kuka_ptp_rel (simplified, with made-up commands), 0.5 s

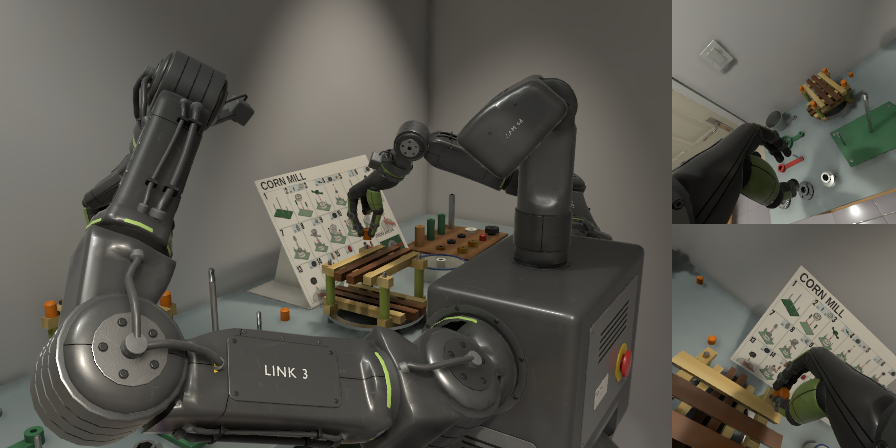R joints 109 68 -88 94 82 -77 28, 528 -380 165, -1 0 -100, 100 -2 -1, 9, tips 15 34 124, 24 54 125, 6 62 125, -10 43 56, -22 42 51. L joints 131 64 -78 111 95 -106 52, 384 293 308, 0 0 -100, -100 -10 0, 32, tips 15 -23 124, 24 -71 125, 7 -70 125, -10 -40 66, -21 -39 60. Torso joints 259. Base. Camera -232 742 545, 58 -77 -26, -80 -59 -2

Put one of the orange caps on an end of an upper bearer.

R: PTP_REL {A1 -0.33, A2 -0.06, A3 -0.33, A4 1.53, A5 -1.38, A6 -0.04, A7 1.24}
R: GRIP(0.0)
